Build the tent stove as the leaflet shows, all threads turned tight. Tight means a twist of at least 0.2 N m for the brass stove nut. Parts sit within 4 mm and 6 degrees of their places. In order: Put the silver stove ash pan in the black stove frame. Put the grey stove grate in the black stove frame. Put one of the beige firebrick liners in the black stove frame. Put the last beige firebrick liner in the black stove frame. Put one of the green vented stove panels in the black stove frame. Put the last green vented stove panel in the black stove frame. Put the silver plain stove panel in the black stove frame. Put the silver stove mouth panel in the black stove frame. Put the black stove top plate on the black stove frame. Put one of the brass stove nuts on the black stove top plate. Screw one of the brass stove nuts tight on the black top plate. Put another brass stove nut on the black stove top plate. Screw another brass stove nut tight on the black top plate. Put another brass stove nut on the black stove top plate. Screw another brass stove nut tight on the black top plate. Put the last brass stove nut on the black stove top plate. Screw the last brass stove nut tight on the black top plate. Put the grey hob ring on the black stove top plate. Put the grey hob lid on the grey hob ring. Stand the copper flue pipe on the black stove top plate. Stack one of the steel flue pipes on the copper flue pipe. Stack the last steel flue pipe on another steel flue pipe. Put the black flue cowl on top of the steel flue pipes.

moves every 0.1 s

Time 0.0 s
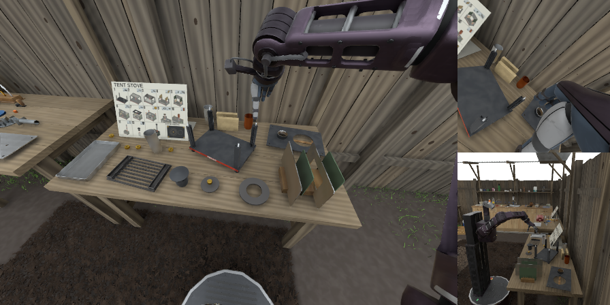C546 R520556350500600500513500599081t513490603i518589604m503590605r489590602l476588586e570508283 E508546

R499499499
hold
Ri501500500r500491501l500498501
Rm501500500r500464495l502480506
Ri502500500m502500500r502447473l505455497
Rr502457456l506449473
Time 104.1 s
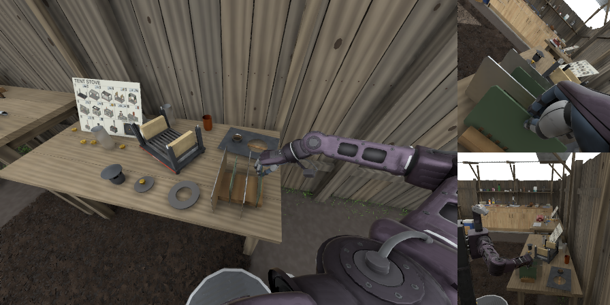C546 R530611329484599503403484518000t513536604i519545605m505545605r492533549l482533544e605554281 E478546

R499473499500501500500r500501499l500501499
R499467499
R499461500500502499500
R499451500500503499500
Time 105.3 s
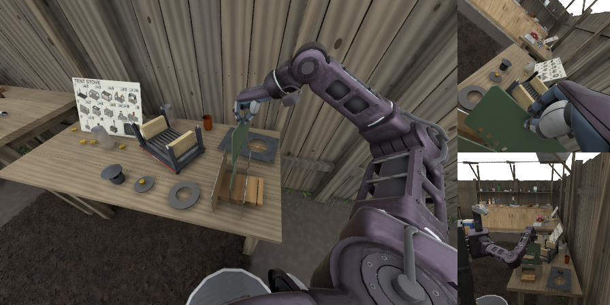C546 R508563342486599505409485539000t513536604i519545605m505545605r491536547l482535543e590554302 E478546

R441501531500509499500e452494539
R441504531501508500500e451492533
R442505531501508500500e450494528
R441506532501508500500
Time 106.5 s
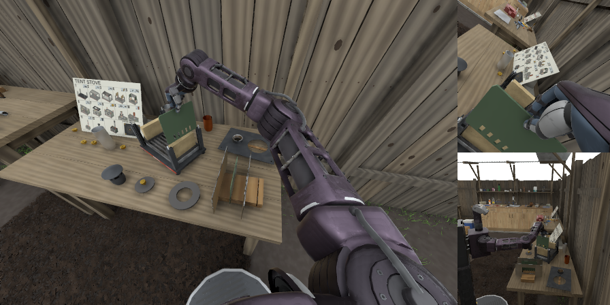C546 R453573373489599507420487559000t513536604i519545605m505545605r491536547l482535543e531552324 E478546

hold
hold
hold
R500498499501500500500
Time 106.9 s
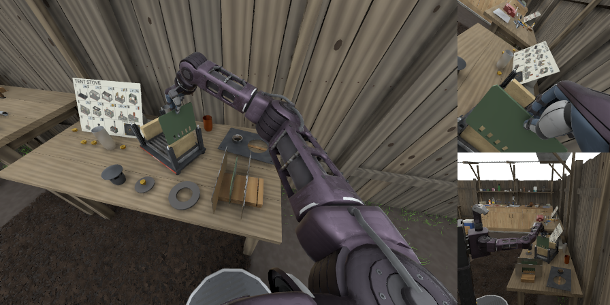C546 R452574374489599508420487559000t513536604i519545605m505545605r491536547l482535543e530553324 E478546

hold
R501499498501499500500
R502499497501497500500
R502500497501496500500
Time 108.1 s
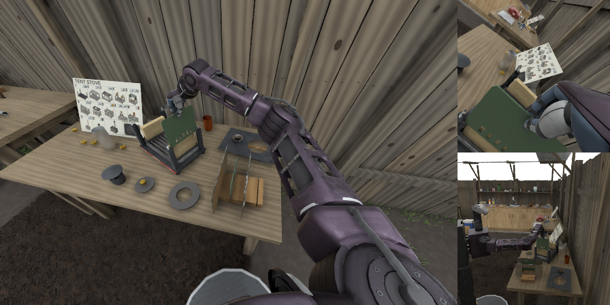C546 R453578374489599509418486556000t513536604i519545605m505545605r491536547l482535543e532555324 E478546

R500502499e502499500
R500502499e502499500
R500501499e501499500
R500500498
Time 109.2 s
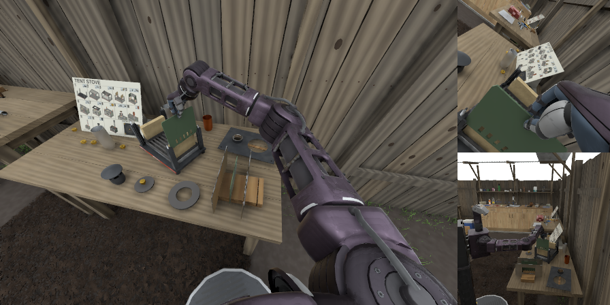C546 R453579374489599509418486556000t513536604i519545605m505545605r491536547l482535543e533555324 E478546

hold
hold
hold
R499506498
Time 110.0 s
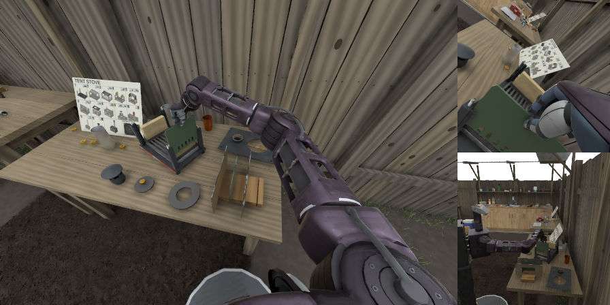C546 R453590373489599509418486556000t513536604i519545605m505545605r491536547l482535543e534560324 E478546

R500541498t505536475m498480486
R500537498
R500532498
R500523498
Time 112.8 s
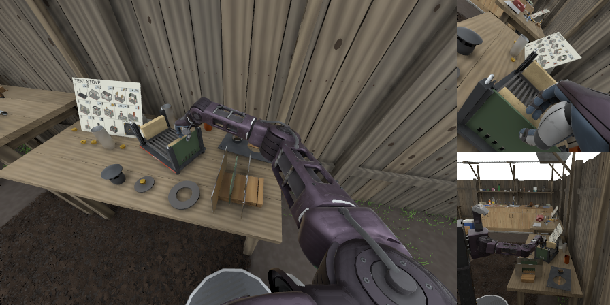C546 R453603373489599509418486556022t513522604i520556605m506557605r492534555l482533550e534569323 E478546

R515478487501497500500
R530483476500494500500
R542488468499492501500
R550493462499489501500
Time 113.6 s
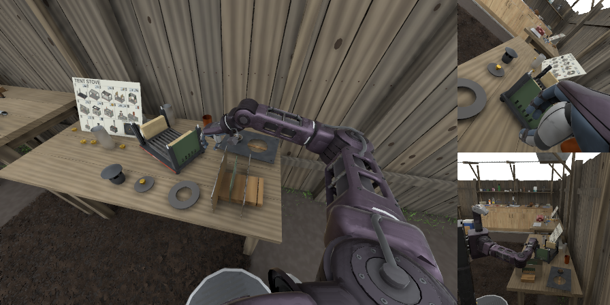C546 R483597350486599507407484535022t513522604i520557605m506557605r492534555l482533550e572566314 E478546

R552503460499487500500
R546505464499489500500
R538508470499492500500
R525510480499495500500
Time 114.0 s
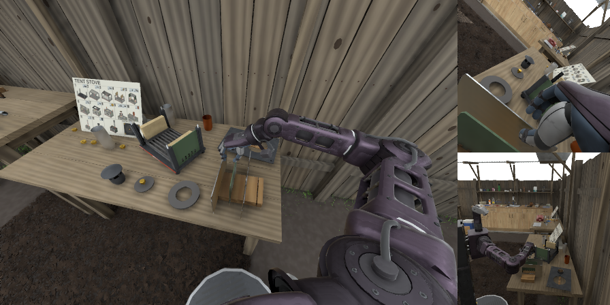C546 R503599336485599504403484520022t513522604i520557605m506557605r492534555l482533550e589564302 E478546

R514510488499497500500
R505507495
hold
hold
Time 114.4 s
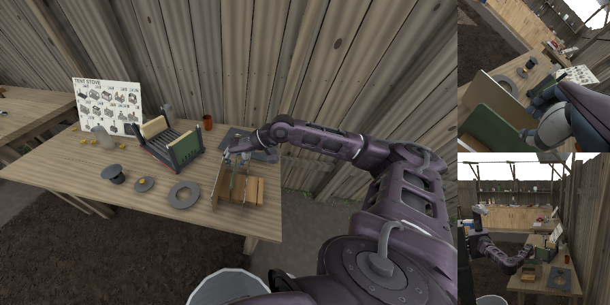C546 R505602334484599503403484519022t513522604i520557605m506557605r492534555l482533550e593563298 E478546

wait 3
R499500500
hold
R498500500
hold
R499500500
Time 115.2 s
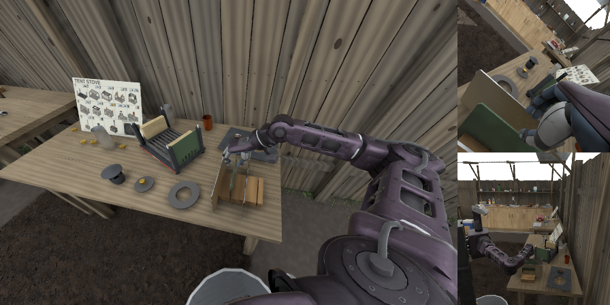C546 R505602334484599503403484519022t513522604i520557605m506557605r492534555l482533550e592564299 E478546

hold
R500501499
R499508499
R499516499e499502500
R498522500e498503501
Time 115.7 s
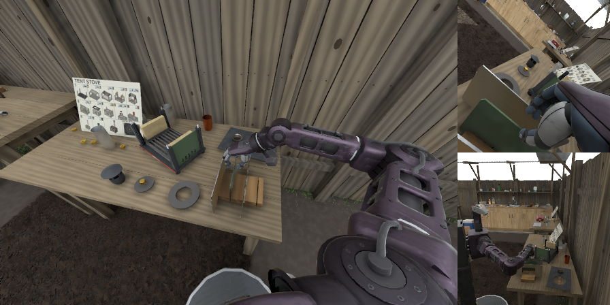C546 R505606334485599503403484519022t513522604i520557605m506557605r492534555l482533550e592564298 E478546

R499522500
R499518499
R499513499
R499506499
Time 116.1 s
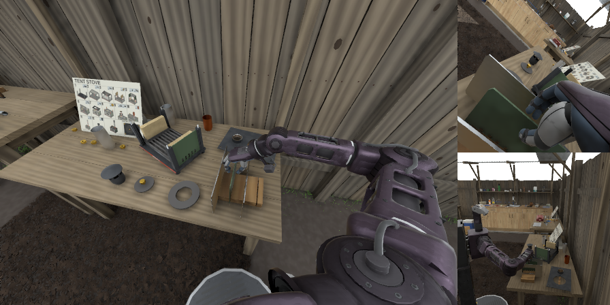C546 R505613334484599503403484519022t513522604i520557605m506557605r492534555l482533550e592566299 E478546

hold
R499500499
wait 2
Rt500505500i500495500m500495500
hold
Rt500505500i500495500m500495500
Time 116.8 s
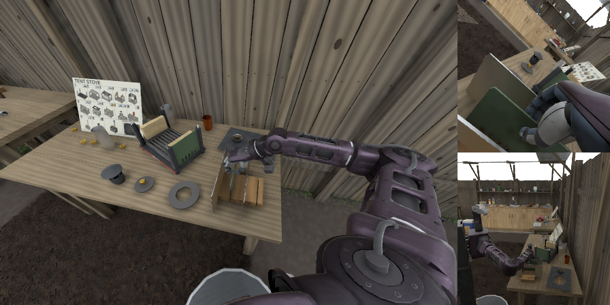C546 R505613334484599503403484519016t513525604i520553605m506553605r492534555l482533550e592566299 E478546

Rt500504500i500495500m500495500
Rt500504500i500495500m500495500
Rt500504500i500494500m500495500
Rt500504500i500494500m500495500
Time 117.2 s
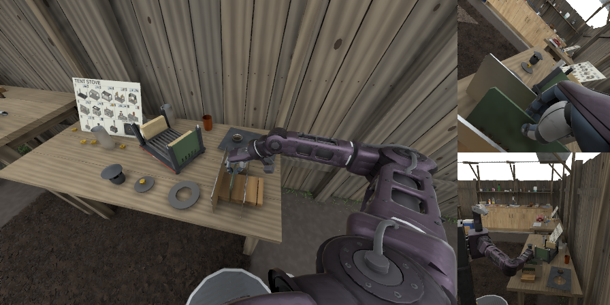C546 R505613334484599503403484519006t513529604i520548606m506548605r492534555l482533550e592566299 E478546

Rt500504500i500494500m500495500
Rt500505500m500495500
Rt501509497i498495498m499496498
Rt503525488i496488494m498490493r500500498l500500499
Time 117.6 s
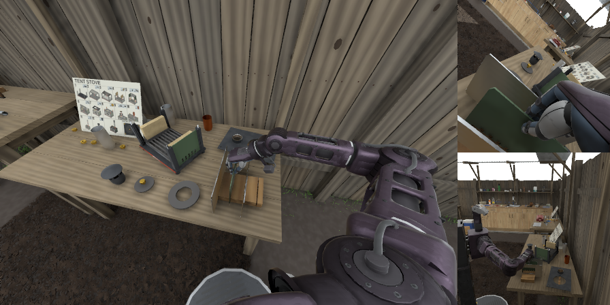C546 R505613334484599503403484519000t513531605i521544606m506544606r492534555l482533550e592566299 E478546

Rt506537475i494481489m498483487l500500498
Rt507539472i494479487m499481486r500500498
Rt507538473i494478488m501481487r500500498l501500498
Rt506537474r500500498l501500498
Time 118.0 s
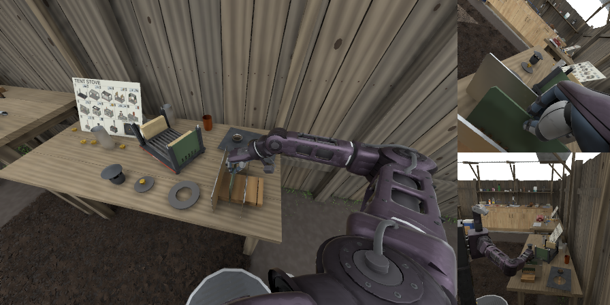C546 R505613334484599503403484519000t513535604i520544606m505544605r492534552l482533547e592566298 E478546

Rr500500498
Ri494477487r500500498l500500498
hold
Rr500500498l500500498
R500499499
R500498499r500501498l500501499
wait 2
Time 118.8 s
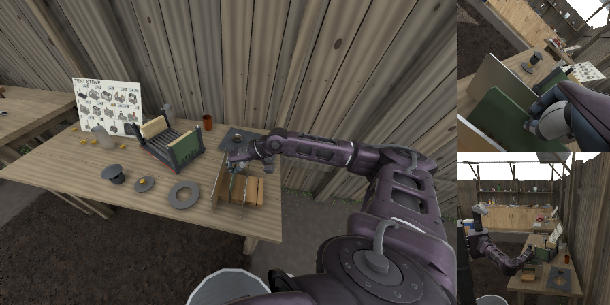C546 R505613334484599503403484519000t513535604i520543606m505544605r492535548l482534544e592566298 E478546

R500490499
R500481499r500501499l500501499
R500473499
R500469499
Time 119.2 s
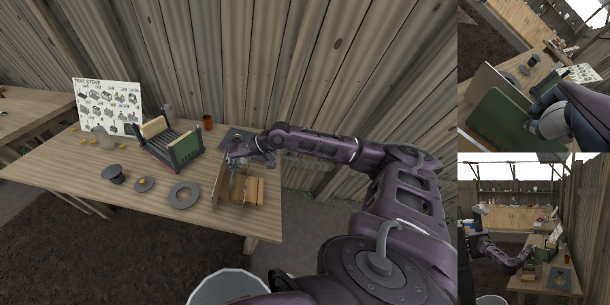C546 R505606334484599503403484519000t513534604i520543606m505543605r492536547l482535543e592564298 E478546

R499463499
R499455499
R498445500
R496437503
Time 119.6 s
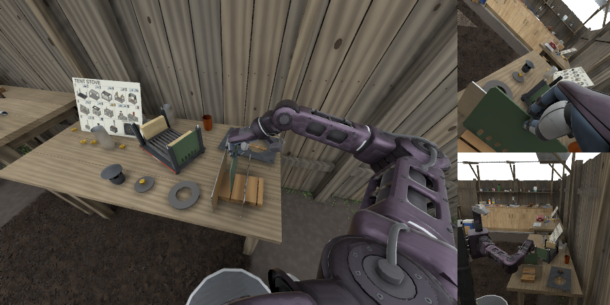C546 R505588334485599503403484519000t513534604i520543606m505543605r492536547l482535543e592560299 E478546

R490437510
R484446518e476486524
R475464529
R469482537
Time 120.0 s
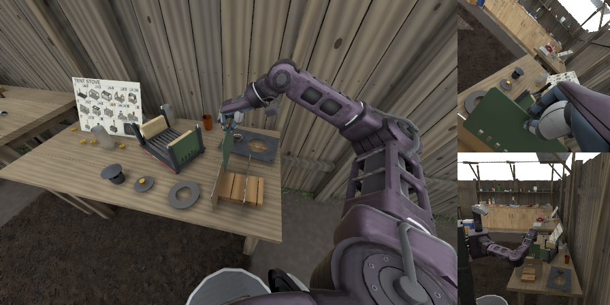C546 R500571341485599503403484519000t513534604i520543606m505543605r492536547l482535543e583555308 E478546

R466499541
R468510539
R475514530
R483511520t505537475
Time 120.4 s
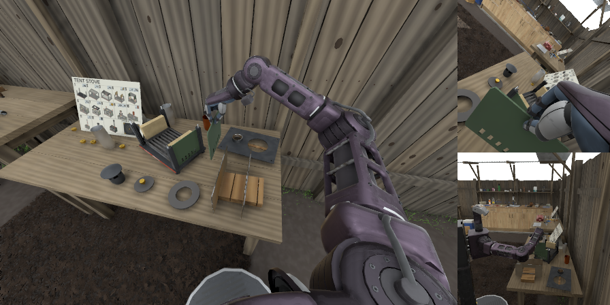C546 R488573356485599502403485519000t513535604i520543606m505544605r492536547l482535543e568556317 E478546

R492506509
hold
hold
hold
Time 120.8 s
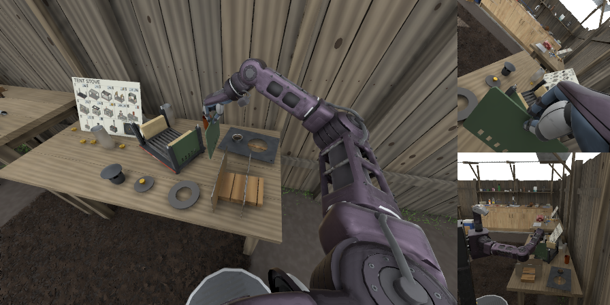C546 R486575358485599503403484519000t513534604i520543606m505544605r492536547l482535543e566557318 E478546

R499498499
R499496499e500496500
R499489498e502489499
R500480498e502482499
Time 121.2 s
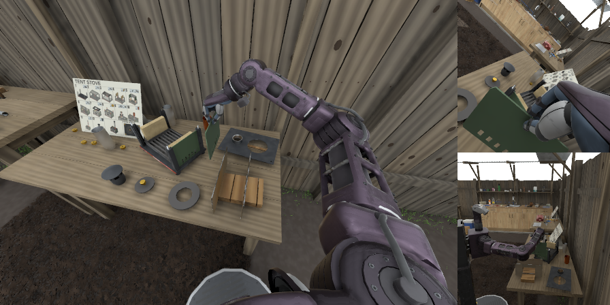C546 R486575358485599503403484519000t513534604i520543606m505544605r492536547l482535543e566558318 E478546

R500473498e500477500
R499469499e499473500
R499471499e500474500
R499475498e500477500
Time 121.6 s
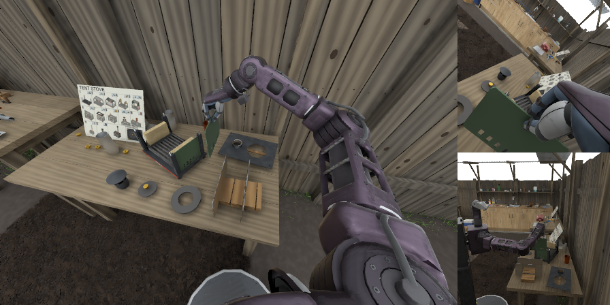C546 R486573359484599503403484519000t513534604i520543606m505544605r492536547l482535543e566557318 E478546

R500480498e500481499
R500485498e502483499
hold
hold
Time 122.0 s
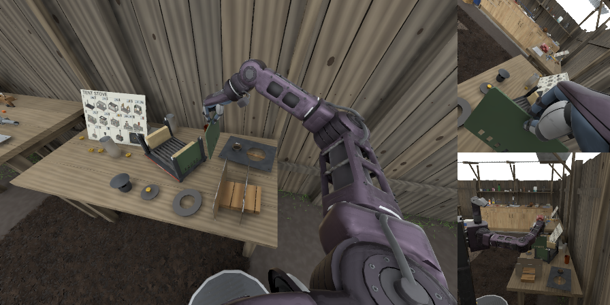C546 R486575358485599503403484519000t513534604i520543606m505544605r492536547l482535543e566557318 E478546

hold
hold
hold
hold
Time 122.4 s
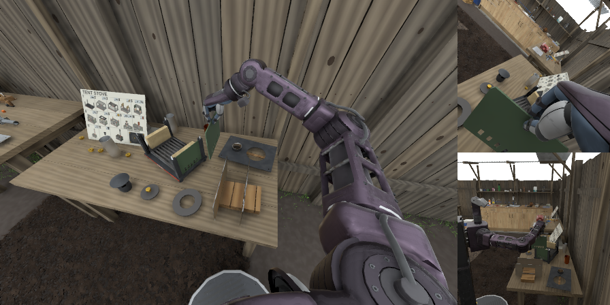C546 R486575358485599503403484519000t513534604i520543606m505544605r492536547l482535543e566557318 E478546

B504504500
Rt504536475i493477486 B511511500
B520520499
B528528499
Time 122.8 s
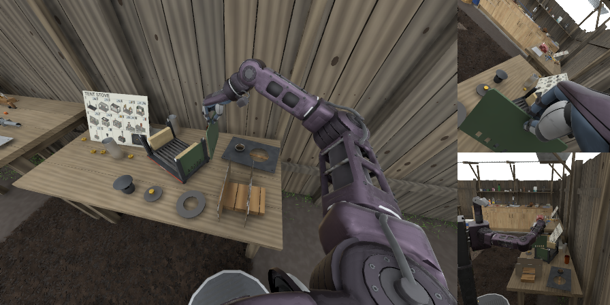C546 R485575358484599503403484519000t512534604i520542605m505544605r492536547l482535543e566557318 E478546

Ri493478487 B535535500
B540540500
B544544499
B547547499
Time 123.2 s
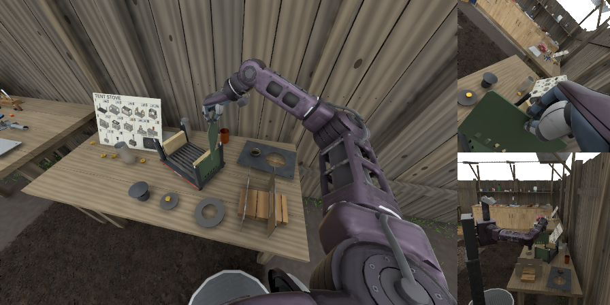C546 R486575358485599503403484519000t512534604i520542605m505544605r492536547l482535543e569557317 E478546

B548549499
B548548499
B545545499
B541541499
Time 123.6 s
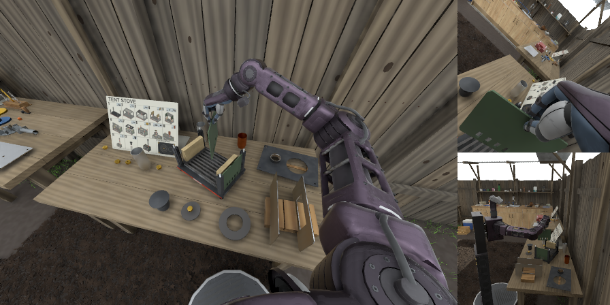C546 R486575358485599503403484519000t512534604i520542605m505544605r492536547l482535543e570557316 E478546

B536536499
B529529500
B522522500
B514514500
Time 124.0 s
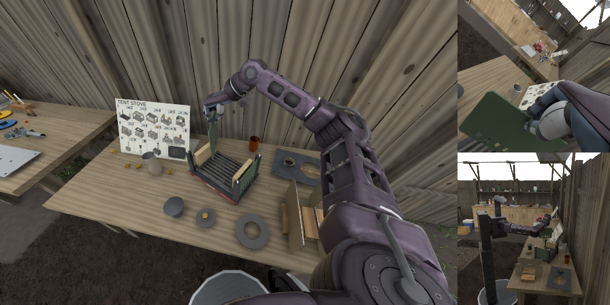C546 R487575358485599503403484519000t511534604i520542605m505544605r492536547l482535543e568557317 E478546

hold
hold
hold
hold
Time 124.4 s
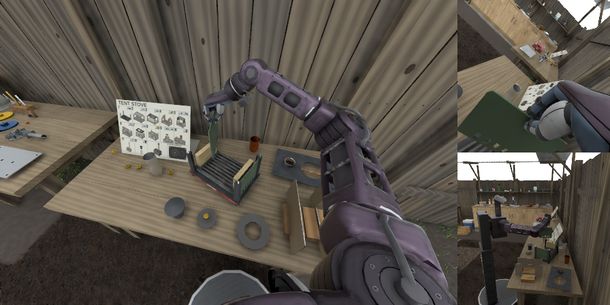C546 R486575358484599503403484519000t511534604i520542605m505544605r492536547l482535543e566557318 E478546

Rt507537475
hold
hold
hold
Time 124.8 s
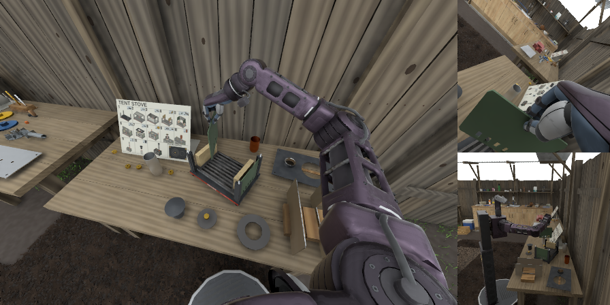C546 R486575358485599503403484519000t512534604i520542605m505544605r492536547l482535543e566557318 E478546

R494501505500503500500
R487505514500507500500
R478510525500514499500
R473512532500520499500
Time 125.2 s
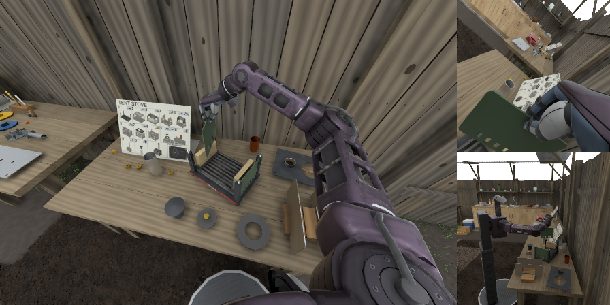C546 R481578366486599504406485531000t512534604i520542605m505544605r492536547l482535543e561557320 E478546

R470515535501524499500
R471516535501526499500
R474518532501524499500
R478518527501520499500
